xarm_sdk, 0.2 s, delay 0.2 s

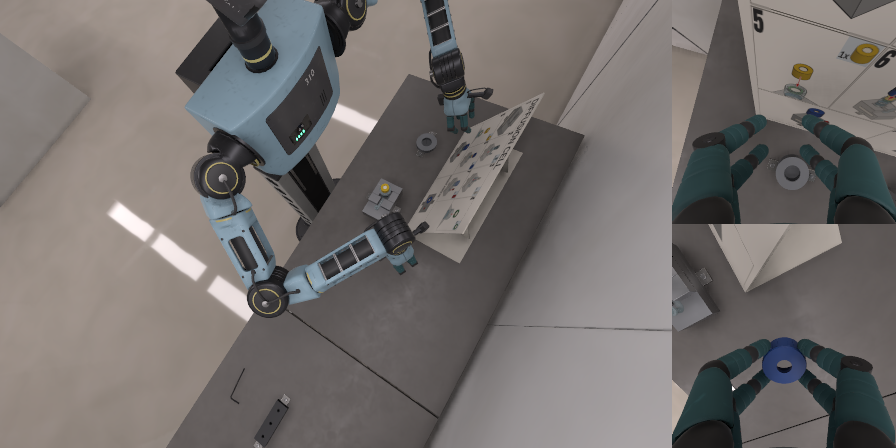R 422 -136 138, 1 0 -100, 91 -42 1, 26, tips 19 -21 130, 19 22 130, -19 22 131, -19 -22 130. L 390 321 125, 32 8 -94, 26 -97 0, 36, tips 19 26 131, 19 -26 131, -19 -25 131, -19 26 131. Base. Camera 516 -283 995, -32 15 -94, 83 53 -19
right.set_servo_cartesian([421.6, -136.3, 138.0, 179.3, -0.4, 65.0])
right.set_gripper_position(198)
right.move_thumb(18.8, -20.7, 130.3)
right.move_index(18.6, 21.5, 130.2)
right.move_middle(-18.6, 22.0, 130.5)
right.move_ring(-18.6, -21.6, 130.4)
left.set_servo_cartesian([389.6, 320.9, 124.7, 179.8, -19.4, 15.0])
left.set_gripper_position(271)
left.move_thumb(19.1, 26.0, 131.3)
left.move_index(18.6, -25.9, 131.3)
left.move_middle(-18.6, -25.3, 131.3)
left.move_ring(-18.6, 26.0, 131.4)
base.move(0.0, 0.0, 0.0)

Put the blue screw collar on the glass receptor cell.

right.set_servo_cartesian([354.1, -80.0, 179.2, 179.8, 0.1, 84.8])
right.set_gripper_position(87)
right.move_thumb(18.6, -14.2, 128.5)
right.move_index(18.6, 11.3, 127.1)
right.move_middle(-18.6, 10.7, 127.3)
right.move_ring(-18.6, -10.6, 127.1)
left.set_servo_cartesian([389.7, 321.0, 124.8, 179.8, -19.5, 15.0])
left.set_gripper_position(272)
left.move_thumb(19.1, 26.5, 130.8)
left.move_index(18.6, -25.8, 131.4)
left.move_middle(-18.6, -25.2, 131.4)
left.move_ring(-18.6, 25.9, 131.5)
base.move(0.1, 0.1, 0.0)
